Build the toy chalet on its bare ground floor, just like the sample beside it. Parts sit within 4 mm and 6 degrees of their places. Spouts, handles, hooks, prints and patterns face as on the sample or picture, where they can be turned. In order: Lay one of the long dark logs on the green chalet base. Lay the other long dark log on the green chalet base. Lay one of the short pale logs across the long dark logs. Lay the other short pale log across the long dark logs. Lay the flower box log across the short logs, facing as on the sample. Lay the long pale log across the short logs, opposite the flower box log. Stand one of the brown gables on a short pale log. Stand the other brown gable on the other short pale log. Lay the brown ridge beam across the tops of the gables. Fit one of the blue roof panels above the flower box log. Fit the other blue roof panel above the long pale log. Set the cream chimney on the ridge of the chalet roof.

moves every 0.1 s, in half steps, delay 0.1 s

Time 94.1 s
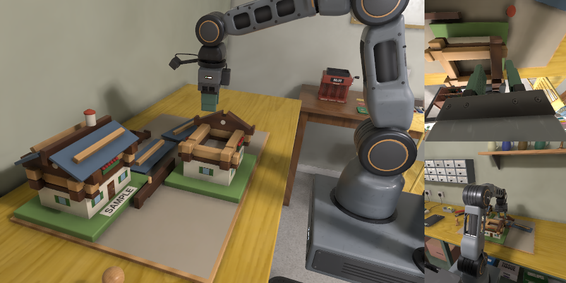C526 R496569440500600508504492600043e572501410

R395530526499432503500
R393532527499430503500
R396532527501430502500
R398532526502432503500
R399532525503436505500
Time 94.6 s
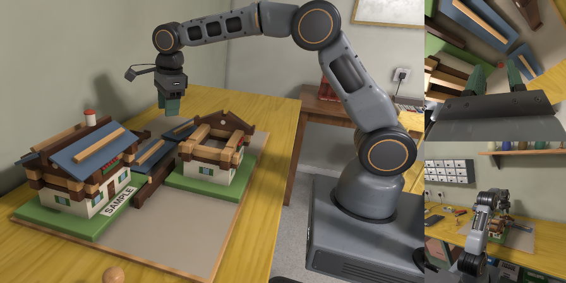C526 R467577447494600506443491582043e548518418

R407536525503442505500
R423544522502452503500
R440548518502462503500
R460546512502472503500
R478540507503482501500
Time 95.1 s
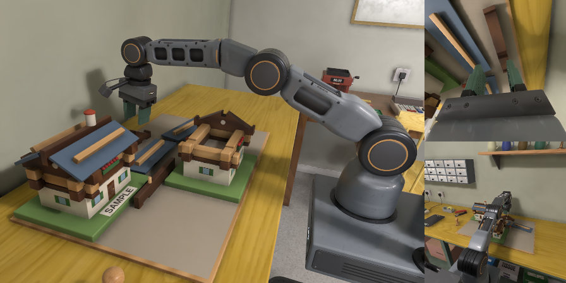C526 R447588452489599505413488547043e532546424

R491520504501492502500
R496506501
hold
hold
R498514501
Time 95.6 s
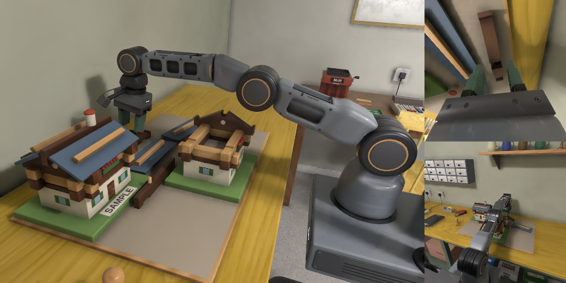C526 R445592453488599505410487542043e531549424

R498528501
R497536502
R497532502
R497528502
R498520501
